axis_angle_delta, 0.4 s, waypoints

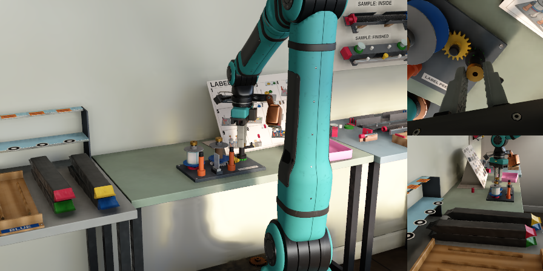R 529 31 68, 0 0 -100, 90 -44 0, 21. Camera -1042 405 568, 95 -15 -28, -16 -99 -1

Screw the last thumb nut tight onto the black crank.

position: 0.1 0.0 0.0; rotation: -0.01 0.00 -1.00 20.8; gripper: 1.3
